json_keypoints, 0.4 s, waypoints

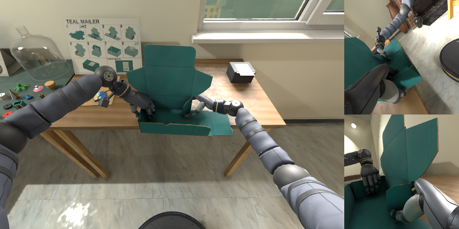R 597 -54 808, -17 84 -51, 77 44 47, 56, tips 22 12 125, 20 84 125, 4 83 125, -13 77 122, -27 80 110. L 535 125 814, 0 0 -100, 5 100 0, 11, tips 15 -37 123, 21 -62 125, 4 -64 123, -12 -66 121, -27 -63 109. Base. Head 0 49. Camera 128 1 1299, 66 0 -75, 0 -100 0
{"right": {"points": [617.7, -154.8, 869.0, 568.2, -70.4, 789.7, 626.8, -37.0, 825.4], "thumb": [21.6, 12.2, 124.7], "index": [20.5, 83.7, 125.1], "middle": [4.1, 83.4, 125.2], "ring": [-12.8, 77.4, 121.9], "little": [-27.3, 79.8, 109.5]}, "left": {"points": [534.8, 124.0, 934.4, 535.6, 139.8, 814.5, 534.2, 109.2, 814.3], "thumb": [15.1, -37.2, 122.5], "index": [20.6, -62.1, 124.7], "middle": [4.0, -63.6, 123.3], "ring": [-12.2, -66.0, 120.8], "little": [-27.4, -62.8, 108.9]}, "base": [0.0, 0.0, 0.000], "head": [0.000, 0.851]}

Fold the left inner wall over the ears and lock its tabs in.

{"right": {"points": [617.6, -155.0, 866.4, 567.3, -71.6, 786.0, 627.8, -36.7, 823.1], "thumb": [15.4, 8.6, 123.9], "index": [20.7, 82.3, 125.1], "middle": [4.1, 83.2, 125.1], "ring": [-12.8, 77.2, 121.9], "little": [-27.2, 80.5, 108.7]}, "left": {"points": [535.0, 122.8, 935.2, 535.6, 133.2, 815.3, 534.6, 113.2, 815.2], "thumb": [18.1, -61.2, 111.5], "index": [20.2, -43.9, 117.7], "middle": [4.0, -58.8, 122.1], "ring": [-12.1, -63.1, 120.8], "little": [-27.4, -61.7, 108.9]}}
